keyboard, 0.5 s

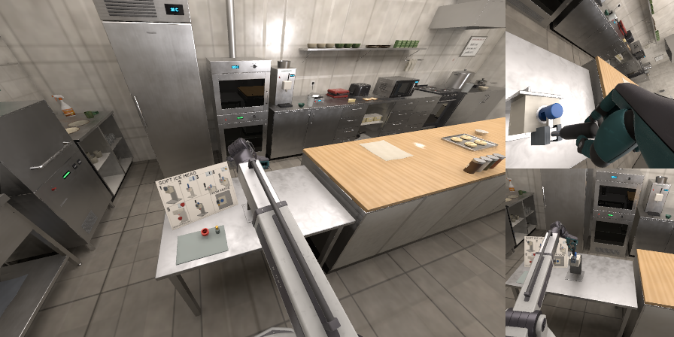R 42 526 654, 28 95 -14, 46 -1 89, 1, tips 16 31 121, 16 64 122, 7 32 70, -8 29 64, -17 31 56. Base. Camera 876, 0 59 80, 100 0 0

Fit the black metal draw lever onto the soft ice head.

> r1 z2 thumb -2 -14 4 index -1 11 2 ring 0 1 0
